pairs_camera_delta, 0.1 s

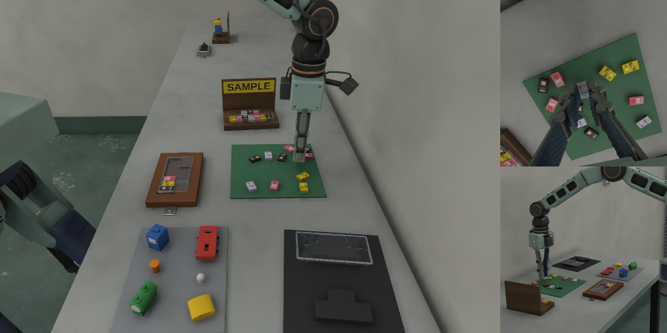R 110 -36 755, 0 80 60, -11 60 -79, 15. Camera 1272, 0 -80 -60

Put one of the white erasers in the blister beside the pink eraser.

position x=-34 y=-14 z=-18 rotation rx=+0.0 ry=-1.0 rz=-0.8 grip=-3
